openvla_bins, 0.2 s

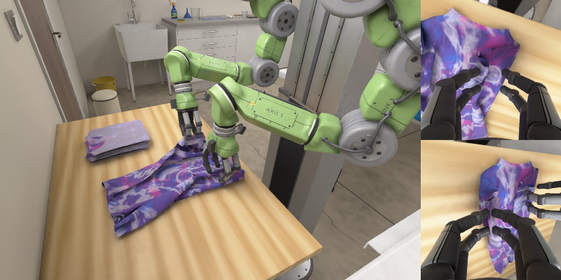R -64 -15 801, 16 97 20, 37 12 -92, 0, tips 19 -8 144, 18 8 144, -18 8 144, -18 -8 143. L 28 95 705, -5 79 61, 66 48 -58, 37, tips 18 26 147, 18 -26 147, -18 -26 147, -18 26 147. Base. Camera 518, 1 -82 -57

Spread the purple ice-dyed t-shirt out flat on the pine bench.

128 128 128 128 128 128 0 128 128 128 128 128 128 128 128 128 128 128 128 126 129 129 129 133 135 74 128 128 128 128 128 128 128 128 128 128 128 128 128 128 128
